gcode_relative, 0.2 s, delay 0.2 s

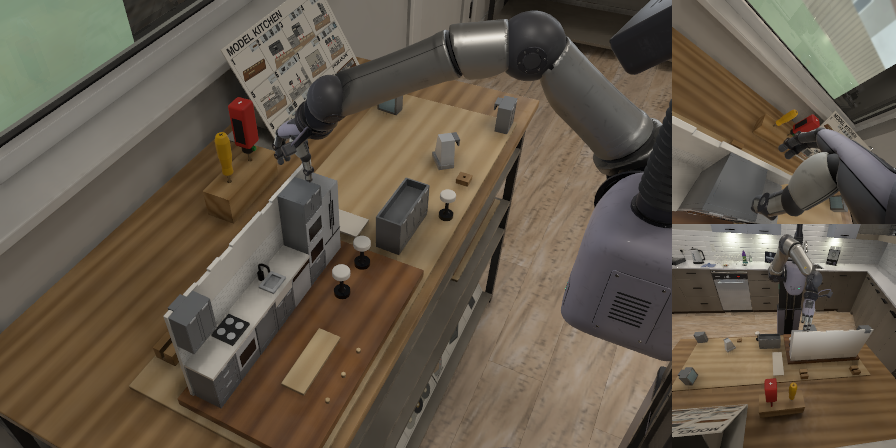R 618 -34 276, -2 1 -100, 93 -37 -2, 59, tips 13 3 105, 20 75 105, 5 75 105, -8 34 55. Base. Camera 103 706 993, 37 -62 -69, -88 -48 -4

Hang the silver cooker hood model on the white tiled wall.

G91 G1 X-8.4 Y-50.7 Z-15.8 A0.1 B-0.1 C-13.2 S59.2
